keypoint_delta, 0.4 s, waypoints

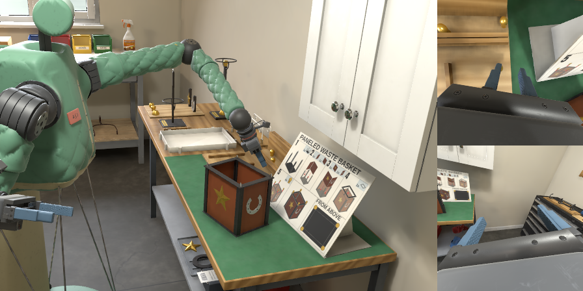R -314 505 824, 100 7 -5, -2 -42 -91, 110. L 220 737 1681, 51 86 3, 5 0 -100, 37. Camera 846, 2 37 93, 100 -5 0

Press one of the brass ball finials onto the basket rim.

R500500501 L505528530498501495503501495
